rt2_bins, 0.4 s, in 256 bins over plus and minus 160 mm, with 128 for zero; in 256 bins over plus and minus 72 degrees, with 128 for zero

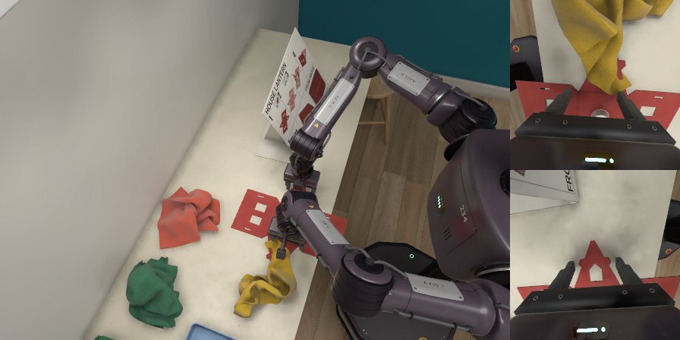R 470 -213 20, 0 0 -100, -96 27 0, 77. L 508 -16 33, 0 0 -100, 96 -28 0, 85. Base. Camera 505 362 1130, 10 -50 -86, -99 -9 -7

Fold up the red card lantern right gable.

0 128 128 121 128 128 128 90 128 128 128 128 128 128 58 128 128 128
